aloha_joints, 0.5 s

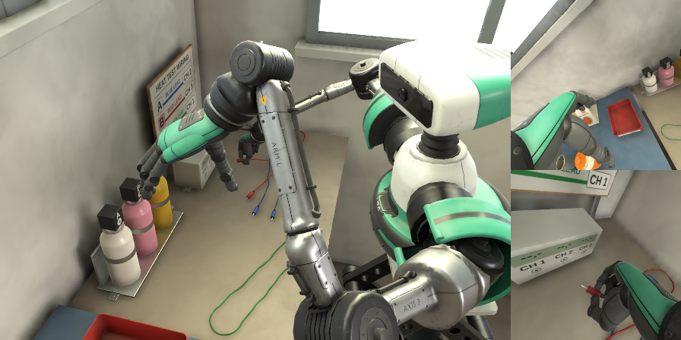R joints 34 86 -55 95 48 -51 104, 452 -549 56, 18 20 -96, 33 -93 -13, 2, tips 17 34 106, 19 57 108, 6 45 63, -10 42 56, -22 42 51. L joints 112 44 -50 96 76 -116 44, 461 205 569, 0 0 -100, -100 0 0, 96, tips 15 12 123, 21 -106 124, 4 -106 125, -13 -107 122, -28 -104 102. Torso joints 273. Base. Camera 338 723 989, 4 -80 -60, -100 -5 0
[1.947, 0.762, -0.880, 1.674, 1.333, -2.018, 0.768, 1.00, 0.015, 0.012, 0.123, 0.021, -0.106, 0.124, 0.004, -0.106, 0.125, -0.013, -0.107, 0.122, -0.028, -0.104, 0.102, 0.587, 1.497, -0.959, 1.650, 0.838, -0.898, 1.820, 0.02, 0.017, 0.034, 0.106, 0.019, 0.057, 0.108, 0.006, 0.045, 0.063, -0.010, 0.042, 0.056, -0.022, 0.042, 0.051, 0.273, 0.000, 0.000, 0.000]

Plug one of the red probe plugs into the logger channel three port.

[1.946, 0.762, -0.880, 1.673, 1.333, -2.017, 0.767, 1.00, 0.015, 0.012, 0.123, 0.021, -0.106, 0.124, 0.004, -0.106, 0.125, -0.013, -0.107, 0.122, -0.028, -0.104, 0.102, 0.637, 1.353, -0.908, 1.425, 0.896, -1.156, 2.033, 0.00, 0.018, 0.037, 0.105, 0.020, 0.052, 0.105, 0.006, 0.045, 0.063, -0.011, 0.043, 0.056, -0.022, 0.042, 0.051, 0.273, 0.000, 0.000, 0.000]
